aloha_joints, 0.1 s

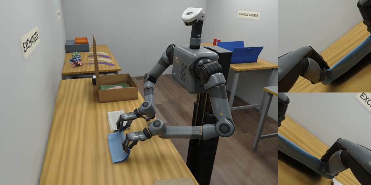R joints 27 31 -80 96 -35 -69 102, 508 3 74, 45 2 -89, 89 1 45, 0, tips 16 36 124, 24 51 125, 6 54 126, -13 48 121. L joints -12 34 -35 105 -42 -34 74, 507 190 71, 43 -1 -90, -90 2 -43, 1, tips 16 -37 123, 24 -54 125, 6 -55 125, -13 -48 121. Torso joints 764. Base. Camera 691 1153 860, -23 -88 -41, -97 25 1
[-0.213, 0.593, -0.603, 1.840, -0.725, -0.587, 1.294, 0.01, 0.016, -0.037, 0.123, 0.024, -0.054, 0.125, 0.006, -0.055, 0.125, -0.013, -0.048, 0.121, 0.474, 0.537, -1.391, 1.682, -0.610, -1.209, 1.778, 0.00, 0.016, 0.036, 0.124, 0.024, 0.051, 0.125, 0.006, 0.054, 0.126, -0.013, 0.048, 0.121, 0.764, 0.000, 0.000, 0.000]

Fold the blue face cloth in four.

[-0.297, 0.541, -0.562, 1.814, -0.886, -0.507, 1.373, 0.00, 0.021, -0.072, 0.105, 0.022, -0.031, 0.115, 0.006, -0.043, 0.119, -0.013, -0.048, 0.121, 0.435, 0.537, -1.418, 1.672, -0.683, -1.218, 1.824, 0.00, 0.022, 0.074, 0.105, 0.022, 0.028, 0.114, 0.006, 0.041, 0.119, -0.013, 0.048, 0.121, 0.764, 0.000, 0.000, 0.000]
